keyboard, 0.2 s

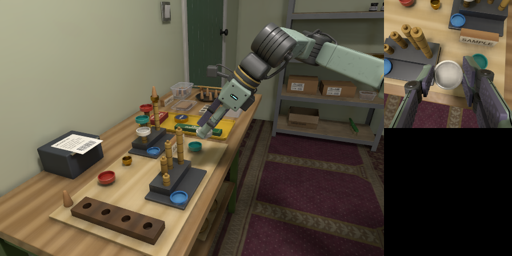R 27 270 565, -57 81 13, 22 0 98, 41. Camera 395, -1 43 90, 100 3 0

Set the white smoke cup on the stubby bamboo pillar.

> a16 r30 s20 e6 x5
